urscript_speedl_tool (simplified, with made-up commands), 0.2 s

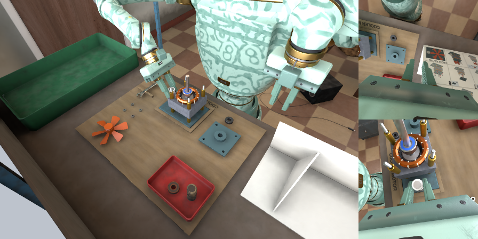R -43 493 544, 43 82 -39, -66 -1 -75, 23. L 233 364 358, 0 100 -1, 76 0 -65, 21. Base. Camera 1375, -2 76 65, 100 3 0

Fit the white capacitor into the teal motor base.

right: speedl(in_tool([-0.015, -0.001, 0.021, 0.00, 0.00, 0.00]), a=5)
right: rq_move(253)
left: speedl(in_tool([0.000, 0.000, 0.000, 0.00, 0.00, 0.00]), a=5)
left: rq_move(206)
set_base([0.000, 0.000, 0.00])
